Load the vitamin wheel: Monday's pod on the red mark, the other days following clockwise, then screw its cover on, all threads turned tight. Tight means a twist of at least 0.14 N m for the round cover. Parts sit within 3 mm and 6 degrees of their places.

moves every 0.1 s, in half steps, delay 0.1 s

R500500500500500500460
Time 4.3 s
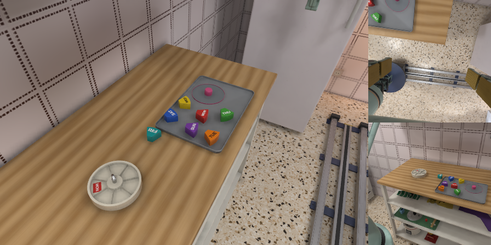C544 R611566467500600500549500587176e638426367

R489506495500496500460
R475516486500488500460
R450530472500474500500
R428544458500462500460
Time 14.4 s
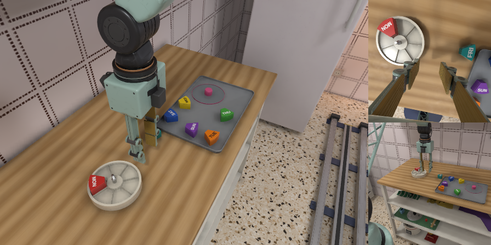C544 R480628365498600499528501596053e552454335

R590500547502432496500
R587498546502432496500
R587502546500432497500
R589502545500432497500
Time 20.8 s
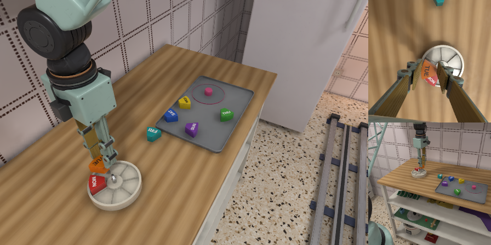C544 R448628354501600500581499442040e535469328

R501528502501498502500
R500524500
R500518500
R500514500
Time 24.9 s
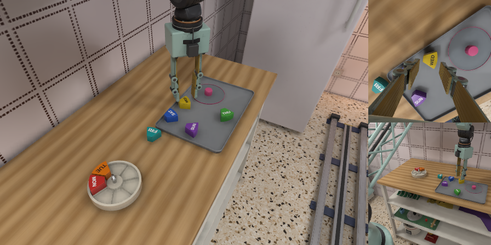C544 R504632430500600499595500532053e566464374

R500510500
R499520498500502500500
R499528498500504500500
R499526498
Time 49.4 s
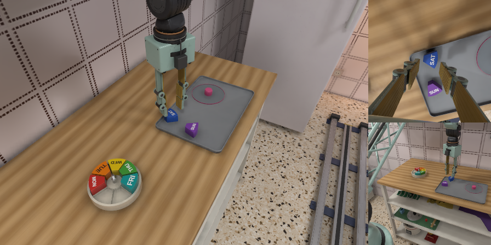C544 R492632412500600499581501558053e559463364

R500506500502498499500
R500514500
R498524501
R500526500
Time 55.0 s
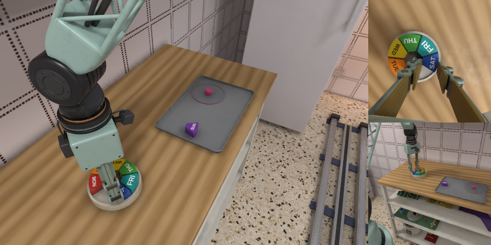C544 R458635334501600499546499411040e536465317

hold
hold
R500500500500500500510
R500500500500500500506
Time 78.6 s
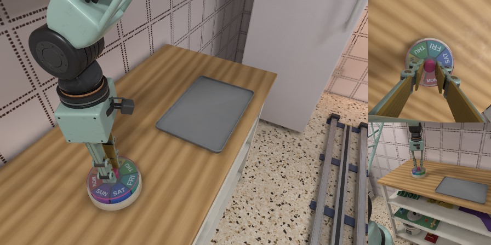C544 R455630345500600500499500400030e537464323

hold
hold
R500498500500496500500
R500498500500482500500
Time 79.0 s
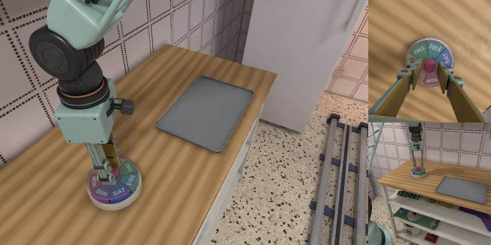C544 R455631345500600500499500400041e537464323

R500498500500464500500
R500498500500442500500
R500500500500428500500
R500500500500424500500
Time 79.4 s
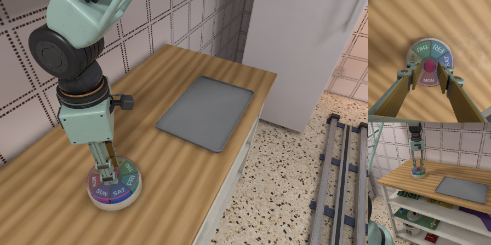C544 R455630345500600500531500405041e537464323

R500500500500424500500
R500500500500422500500
R500500500500422500500
R500500500500422500500
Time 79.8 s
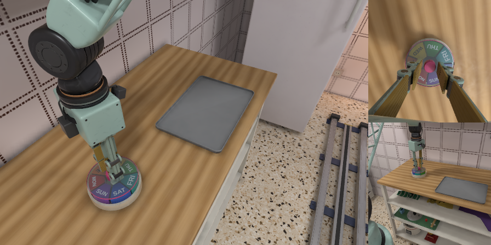C544 R455630345500600500578500438041e537464323

R500500500500422500500
R500500500500424500500
R500500500500424500500
R500500500500422500500
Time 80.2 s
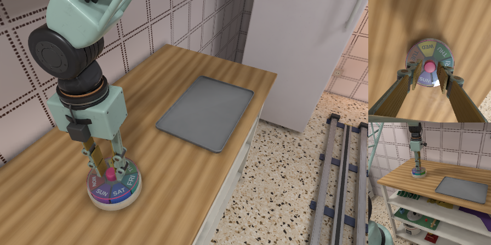C544 R455630345500600500600500490041e537464323

R500500500500422500500
R500500500500422500500
R500500500500422500500
R500500500500424500500
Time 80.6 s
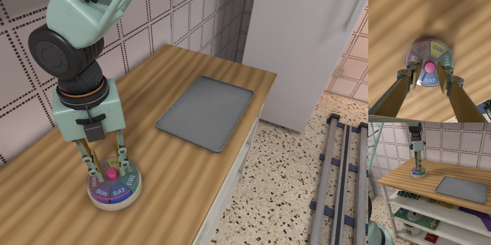C544 R455630345500600500588500547041e538464323

R500500500500424500500
R500500500500422500500
R500500500500422500500
R500500500500424500500
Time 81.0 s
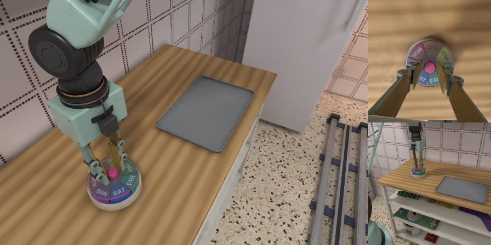C544 R455630345500600500548500588041e537464323

R500500500500424500500
R500500500500422500500
R500500500500422500500
R500500500500422500500
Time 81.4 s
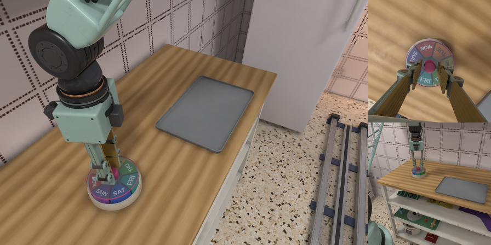C544 R455630345500600500492500600041e537464323

R500500500500424500500
R500500500500424500500
R500500500500422500500
R500500500500422500500
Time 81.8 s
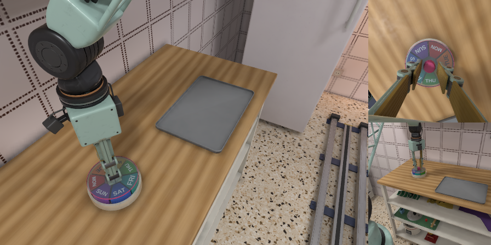C544 R455630345500600500439500579041e537464323

R500500500500424500500
R500500500500424500500
R500500500500422500500
R500500500500422500500
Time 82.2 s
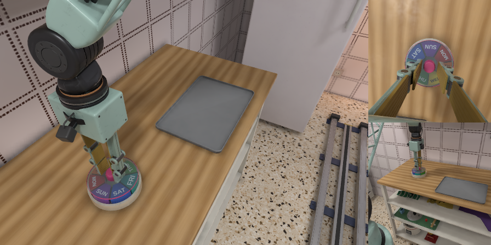C544 R455630345500600500405500532041e537464323

R500500500500426500500
R500500500500438500500
R500500500500452500460
R500500500500474500500
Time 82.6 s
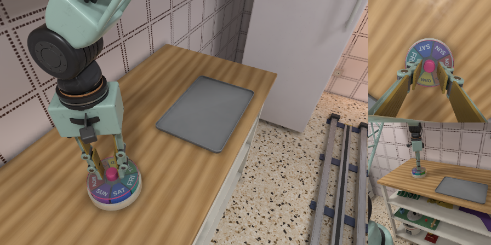C544 R455630345500600500402500482041e537464323

hold
hold
hold
hold
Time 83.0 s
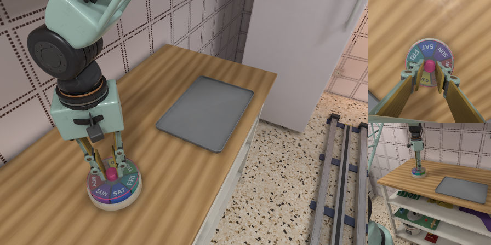C544 R455630345501600500403501475029e537464323

hold
hold
R500500500501518502500
R500500500501538502500
R500502500500558500500
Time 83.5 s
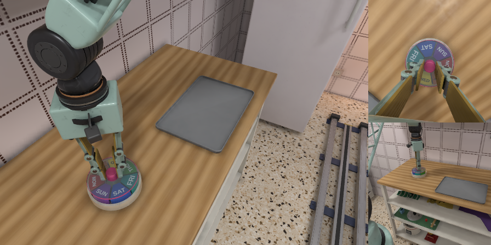C544 R455630345500600501401500489029e537464322

R500502500498570501500
R500502500498576501500
R500502500500576500500
R500502500500578500500
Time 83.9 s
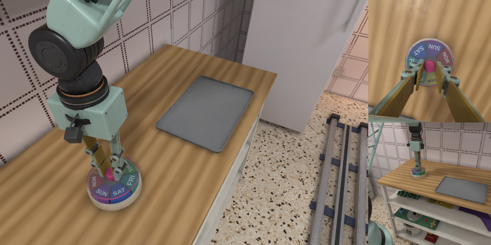C544 R455630345500600500409500542029e537464323

R500502500500578500500
R500502500500576500500
R497502500500576500500
R498502501500578500500
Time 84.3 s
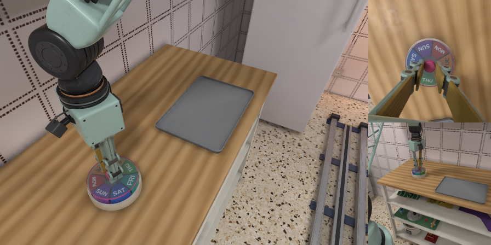C544 R455630345500600500447500585029e537464323

R498502501500578500500
R498502501500576500500
R497502500500578500500
R497502500500578500500
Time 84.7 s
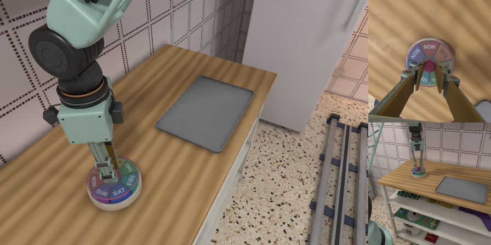C544 R455630345500600500503500600029e537464323

R498502501500576500500
R498502501500576500500
R498502501500576500500
R498502501500576500500
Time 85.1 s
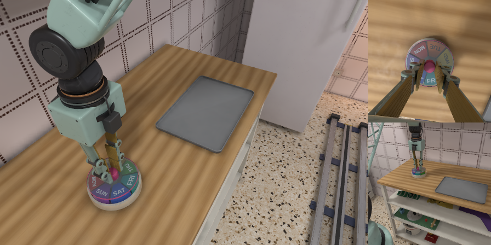C544 R455630345500600500557500582029e537464323

R498502501500578500500
R498502501500578500500
R498502501500578500500
R498502501502576499500
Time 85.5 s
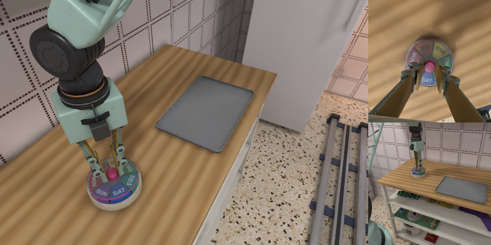C544 R455630345500600500593500537029e537464323

R498502501502576499500
R498502501500578500500
R498502501500578500500
R498502501500576500500
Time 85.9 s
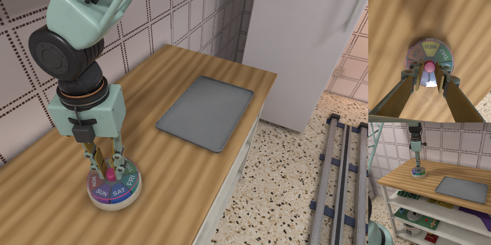C544 R455630345500600500598500480029e537464323

R498502501500578500500
R498502501500578500500
R498502501500576500500
R500502500500576500500
